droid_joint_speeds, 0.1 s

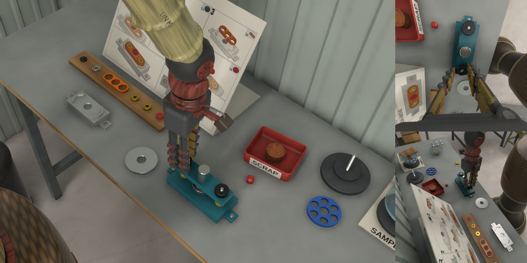R joints -9 10 42 101 1 27 -107, 491 76 87, 0 0 -100, -90 -43 0, 34. Torso joints 260. Camera 176 -401 867, 37 52 -77, 84 -54 4

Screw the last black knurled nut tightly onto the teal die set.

[-0.01, 0.01, -0.01, -0.01, -0.03, 0.04, 0.23, 0.83, 0.000]
